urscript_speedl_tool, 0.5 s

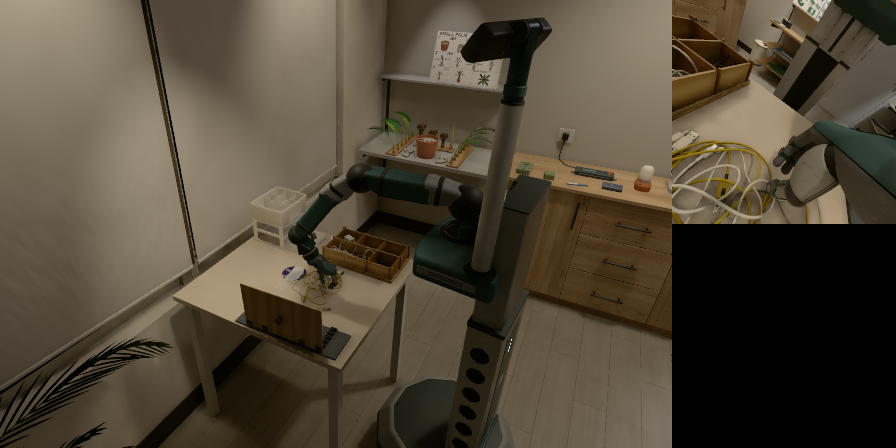R -37 1100 1421, 0 99 16, 85 8 -52, 18, tips 15 30 124, 23 64 126, 6 64 126. Base. Camera 1151, 0 51 86, 100 0 0

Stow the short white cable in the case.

speedl(in_tool([-0.001, 0.001, 0.023, -0.01, 0.00, -0.01]), a=5)
rq_move(206)
set_thumb([0.000, 0.000, 0.000])
set_index([0.000, 0.000, 0.000])
set_middle([0.000, 0.000, 0.000])
set_base([0.000, 0.000, 0.000])
